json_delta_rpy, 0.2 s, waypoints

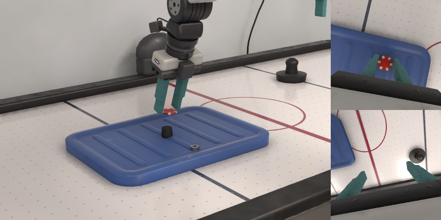R 653 -165 279, 0 0 -100, 0 -100 0, 110. L 852 179 65, 34 0 -94, 0 -100 0, 39. Camera -170 882 454, 79 -54 -31, -57 -82 -2

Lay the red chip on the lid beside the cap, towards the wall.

{"right": {"position": {"x": 0.1, "y": 0.4, "z": -0.2}}, "left": {"position": {"x": 16.8, "y": 28.2, "z": -4.7}, "rotation": {"roll": 0.0, "pitch": -0.2, "yaw": 0.0}, "grip": 0.32}}
